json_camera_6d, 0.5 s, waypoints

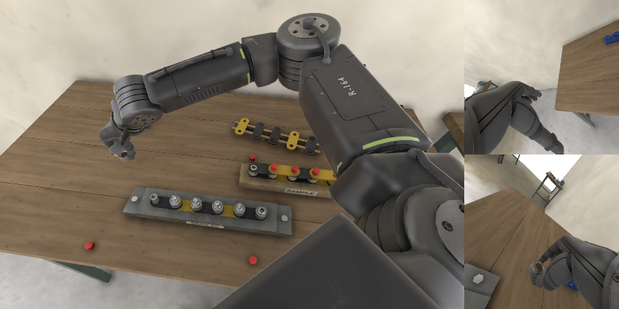R -257 -1 536, -1 62 79, -93 -28 21, 11, tips 13 23 104, 13 56 105, 6 37 55, -8 34 49, -18 34 45. L -566 90 210, 0 62 78, 54 66 -53, 81, tips 13 10 103, 18 -89 104, 3 -90 105, -11 -90 102, -24 -88 86. Base. Head -33 51. Camera 523, 0 -62 -78
{"right": {"position": [-0.257, -0.001, 0.536], "rotation": [-0.356, 0.734, -0.579, -0.934, -0.284, 0.214], "gripper": 0.011, "thumb": [0.013, 0.023, 0.104], "index": [0.013, 0.056, 0.105], "middle": [0.006, 0.037, 0.055], "ring": [-0.008, 0.034, 0.049], "little": [-0.018, 0.034, 0.045]}, "left": {"position": [-0.566, 0.090, 0.210], "rotation": [0.840, -0.424, 0.339, 0.543, 0.655, -0.525], "gripper": 0.081, "thumb": [0.013, 0.010, 0.103], "index": [0.018, -0.089, 0.104], "middle": [0.003, -0.090, 0.105], "ring": [-0.011, -0.090, 0.102], "little": [-0.024, -0.088, 0.086]}, "base": [0.000, 0.000, 0.000], "head": [-0.574, 0.895]}

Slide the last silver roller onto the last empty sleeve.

{"right": {"position": [-0.186, 0.072, 0.496], "rotation": [-0.291, 0.746, -0.598, -0.957, -0.229, 0.180], "gripper": 0.000, "thumb": [0.014, 0.030, 0.103], "index": [0.014, 0.050, 0.104], "middle": [0.006, 0.037, 0.054], "ring": [-0.008, 0.035, 0.048], "little": [-0.018, 0.035, 0.044]}, "left": {"position": [-0.565, 0.089, 0.210], "rotation": [0.840, -0.424, 0.340, 0.543, 0.656, -0.525], "gripper": 0.081, "thumb": [0.013, 0.010, 0.103], "index": [0.018, -0.089, 0.104], "middle": [0.003, -0.090, 0.105], "ring": [-0.011, -0.090, 0.102], "little": [-0.024, -0.088, 0.086]}, "base": [0.000, 0.000, 0.000], "head": [-0.573, 0.895]}
